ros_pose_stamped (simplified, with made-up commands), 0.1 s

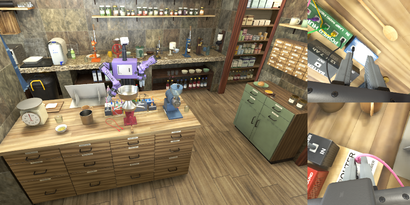R 697 -148 103, 42 -51 -75, -77 -64 1, 11. L 587 237 237, 0 1 -100, -66 75 1, 27. Base. Camera 2385 272 1128, -85 5 -53, 5 100 1
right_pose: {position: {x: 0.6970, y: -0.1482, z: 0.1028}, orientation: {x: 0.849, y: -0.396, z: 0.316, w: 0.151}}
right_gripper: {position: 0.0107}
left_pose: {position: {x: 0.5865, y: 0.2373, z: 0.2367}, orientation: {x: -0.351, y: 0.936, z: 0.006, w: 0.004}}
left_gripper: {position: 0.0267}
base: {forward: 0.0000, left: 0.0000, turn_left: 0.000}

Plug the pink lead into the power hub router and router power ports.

right_pose: {position: {x: 0.6974, y: -0.1488, z: 0.1004}, orientation: {x: 0.849, y: -0.396, z: 0.316, w: 0.150}}
right_gripper: {position: 0.0000}
left_pose: {position: {x: 0.5866, y: 0.2372, z: 0.2366}, orientation: {x: -0.351, y: 0.936, z: 0.006, w: 0.004}}
base: {forward: 0.0000, left: 0.0000, turn_left: -0.001}
